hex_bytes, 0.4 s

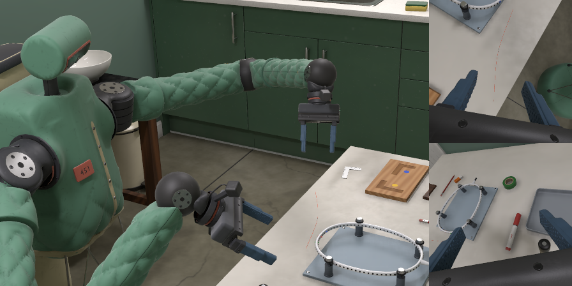R 63 776 1200, 82 57 7, -2 15 -99, 110. L 236 844 1743, -11 84 -54, -98 0 20, 66. Camera 1005, -2 42 91, 100 6 0

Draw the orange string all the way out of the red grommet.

8007FF8018008008000007FF8027E5800800800666
